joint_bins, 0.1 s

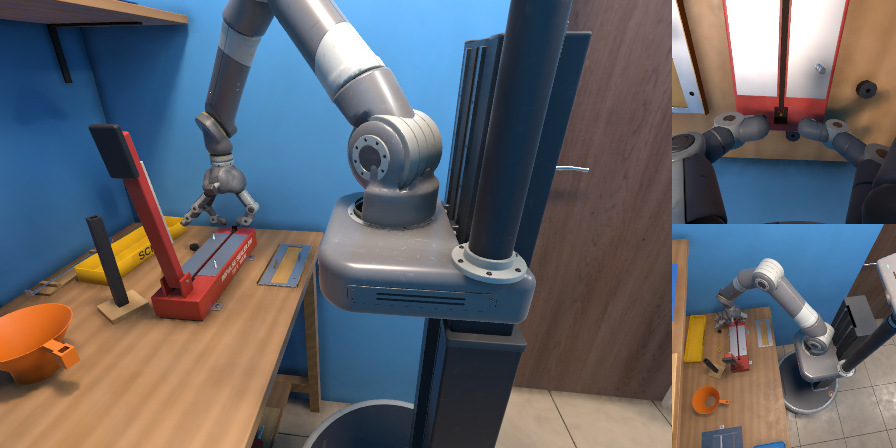R joints 37 38 2 105 -13 42 -44, 498 -307 85, 0 0 -100, 100 -1 0, 28, tips 0 -27 157, 30 125 157, 0 24 160, -30 125 157. Torso joints 811. Base. Camera 85 561 511, 11 -90 -43, -99 -12 -1

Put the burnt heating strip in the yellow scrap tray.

128 130 128 128 128 126 129 47 128 128 128 128 128 128 128 128 128 128 128 128 128 128 128 128
